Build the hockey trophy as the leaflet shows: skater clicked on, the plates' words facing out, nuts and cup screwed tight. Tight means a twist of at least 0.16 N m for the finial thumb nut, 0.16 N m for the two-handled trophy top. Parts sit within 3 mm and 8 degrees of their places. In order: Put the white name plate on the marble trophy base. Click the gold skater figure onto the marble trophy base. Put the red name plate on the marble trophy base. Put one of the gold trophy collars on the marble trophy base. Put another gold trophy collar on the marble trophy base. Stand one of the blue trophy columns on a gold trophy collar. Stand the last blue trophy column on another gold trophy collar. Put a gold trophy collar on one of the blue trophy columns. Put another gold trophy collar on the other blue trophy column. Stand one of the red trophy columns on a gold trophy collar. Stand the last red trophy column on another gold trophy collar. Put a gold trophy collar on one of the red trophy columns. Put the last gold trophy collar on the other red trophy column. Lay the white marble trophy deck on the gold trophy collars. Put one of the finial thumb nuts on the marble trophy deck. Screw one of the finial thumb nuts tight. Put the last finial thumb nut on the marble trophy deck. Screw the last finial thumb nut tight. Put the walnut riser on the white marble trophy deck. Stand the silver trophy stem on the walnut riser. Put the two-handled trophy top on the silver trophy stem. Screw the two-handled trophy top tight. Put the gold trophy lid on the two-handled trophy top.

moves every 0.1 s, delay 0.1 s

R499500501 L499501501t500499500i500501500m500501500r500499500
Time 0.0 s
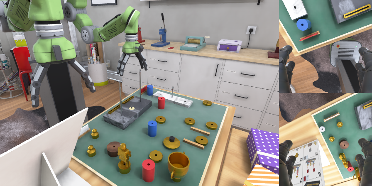C526 R444553353500600500584500555126t518426647i518574647m482574647r482426647e388506405 L487572457500600500416500445126t518574647i518426647m482426647r482574647e428533501

R494505496497499501500 L499496500500503500500t500494500i500506500m500506500r500494500
R487512489491498503500 L499488500501507500500t500488500i500512500m500512500r500488500
R477518482485496505500 L498482499502515501500t500489500i500512500m500512500r500488500
R469520476480494507500 L496479497504525502500t500491500i500511500m500511500r500489500
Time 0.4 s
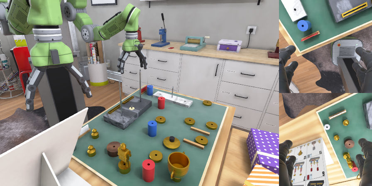C526 R440557349497600491582507556126t518426647i518574647m482574647r482426647e387509406 L487569457500600501412500452114t518565647i518435647m482435647r482565647e428531501

R461519472475492510500 L492483492505533501500t500494500i500511500m500511500r500489500
R455514470471491512500 L489491488505531501500t500495500i500511500m500511500r500489500
R464508478477493510500 L492497492503518500500t500495500i500511500m500511500r500489500
R483503491489496505500 L497500498501506500500t500493500i500511500m500511500r500489500
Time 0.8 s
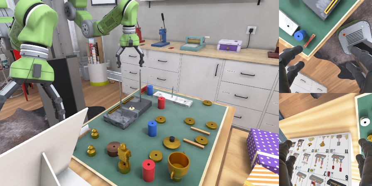C526 R424563336487588455572539557126t518426647i518574647m482574647r482426647e378523415 L484562453500600508400500493092t518556647i518448647m482448647r482552647e430525498

R496500498 Lt500492500i500511500m500511500r500489500
Lt500491500i500505500m500505500r500495500
L500501501t500491500i500505500m500505500r500495500
Lt500491500
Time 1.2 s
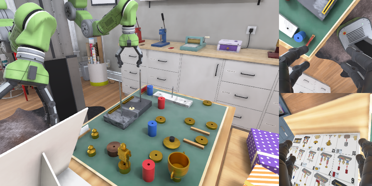C526 R422563334487586450570544556126t518426647i518574647m482574647r482426647e375527417 L484562453500600509400500496072t518547647i518459647m482458647r482542647e430524498

Lt500502500
R497501502 Lt500495499i500514498m500514498r500486498
Lt500497500i500501500m500501500r500499500
Lt500493499i500507499m500507499r500493499
